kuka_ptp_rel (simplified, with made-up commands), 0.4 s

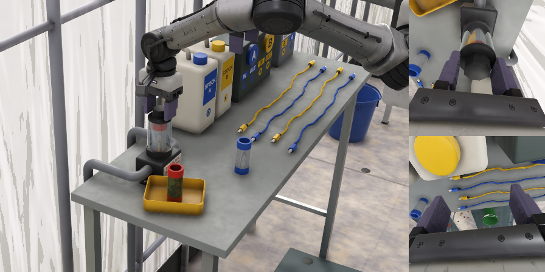R joints 91 7 -83 85 -90 98 -102, 514 59 228, 0 0 -100, 0 -100 0, 94. L joints -47 136 16 86 129 -57 95, 546 466 179, 0 0 -100, 100 -9 0, 50. Torso joints 341. Camera -204 1739 948, 38 -78 -49, -88 -47 5

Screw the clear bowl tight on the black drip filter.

L: PTP_REL {A1 0.01, A2 -0.01, A3 -0.04, A4 0.02, A5 0.02, A6 0.03, A7 0.14}
L: GRIP(10.2)
